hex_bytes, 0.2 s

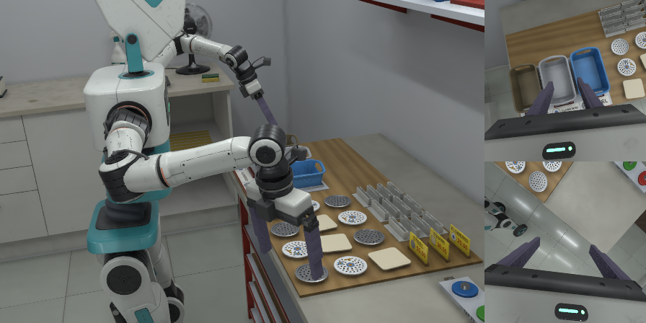R 55 608 958, 13 98 12, 68 0 -74, 128. L 62 625 1889, 42 91 4, 11 0 -99, 60. Base. Camera 1665, -3 38 92, 100 7 0

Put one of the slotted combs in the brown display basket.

8008008008008008000008008008008008008008717FE80181C
